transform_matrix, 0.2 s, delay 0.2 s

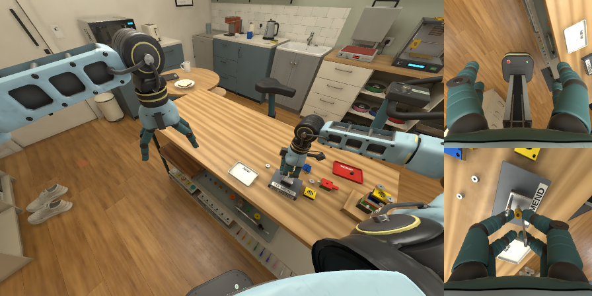R 376 -404 100, 0 0 -100, -83 56 0, 8, tips 19 -12 131, 19 12 131, -19 8 130, -19 -9 130. L 457 -2 312, 0 0 -100, 0 -100 0, 112, tips 19 66 131, 19 -66 131, -19 -66 131, -19 66 131. Base. Camera 129 -31 605, 66 -25 -71, -35 -94 0
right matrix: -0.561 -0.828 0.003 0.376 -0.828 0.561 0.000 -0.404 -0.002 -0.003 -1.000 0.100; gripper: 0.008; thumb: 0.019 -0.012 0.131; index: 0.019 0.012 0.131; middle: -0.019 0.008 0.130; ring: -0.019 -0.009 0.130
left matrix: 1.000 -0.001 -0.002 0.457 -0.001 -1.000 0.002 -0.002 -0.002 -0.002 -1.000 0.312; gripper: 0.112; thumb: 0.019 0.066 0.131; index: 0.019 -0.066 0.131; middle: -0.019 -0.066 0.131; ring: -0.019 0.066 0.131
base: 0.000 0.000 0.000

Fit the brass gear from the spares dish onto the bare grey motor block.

right matrix: -0.568 -0.823 0.002 0.376 -0.823 0.568 0.001 -0.404 -0.002 -0.001 -1.000 0.091; gripper: 0.000; thumb: 0.019 -0.006 0.129; index: 0.019 0.003 0.127; middle: -0.019 0.003 0.128; ring: -0.019 -0.004 0.128
left matrix: 1.000 -0.001 -0.001 0.458 -0.001 -1.000 0.002 -0.002 -0.001 -0.002 -1.000 0.312
